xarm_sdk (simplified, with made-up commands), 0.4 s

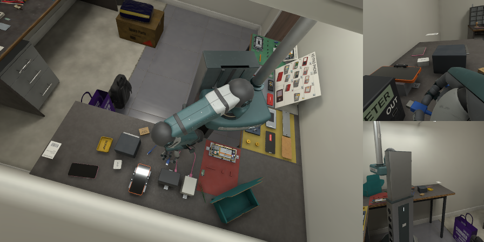R 200 -266 56, 68 -30 -66, -41 -91 0, 4, tips 21 32 107, 18 59 108, 6 45 62. Base. Camera 420 -359 1102, -41 18 -89, 13 98 14
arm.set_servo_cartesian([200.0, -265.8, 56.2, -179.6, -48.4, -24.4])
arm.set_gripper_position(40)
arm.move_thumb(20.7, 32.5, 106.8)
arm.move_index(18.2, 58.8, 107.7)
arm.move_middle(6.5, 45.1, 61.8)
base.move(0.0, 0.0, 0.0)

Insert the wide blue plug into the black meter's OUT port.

arm.set_servo_cartesian([209.2, -257.9, 92.1, -179.6, -53.6, -24.5])
arm.set_gripper_position(0)
arm.move_thumb(21.6, 51.5, 95.8)
arm.move_index(22.2, 41.3, 95.8)
arm.move_middle(6.5, 45.1, 62.5)
